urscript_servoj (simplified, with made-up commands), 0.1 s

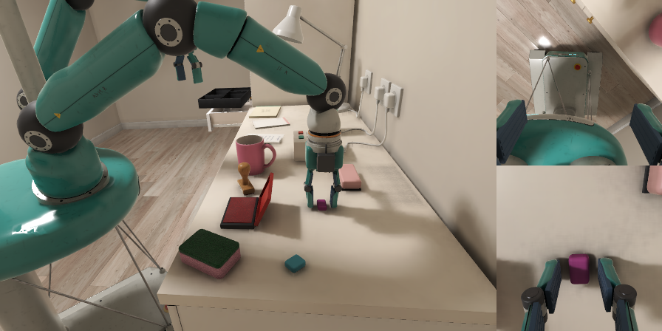R joints 37 42 72 -19 55 -72, 483 -539 20, 0 0 -100, 71 -71 0, 37. L joints -43 39 78 -15 78 48, 431 -82 249, 0 0 -100, 0 -100 0, 96. Torso joints 460. Camera 50 -881 367, 52 74 -42, 79 -61 -8
right: servoj([0.6378, 0.7346, 1.2563, -0.3394, 0.9646, -1.2576])
right: rq_move(156)
left: servoj([-0.7548, 0.6798, 1.3538, -0.2573, 1.3601, 0.8406])
left: rq_move(0)
set_torso([0.460])

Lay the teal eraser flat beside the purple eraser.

right: servoj([0.6368, 0.6738, 1.2722, -0.3301, 1.0075, -1.2653])
left: servoj([-0.7551, 0.6786, 1.3554, -0.2574, 1.3595, 0.8411])
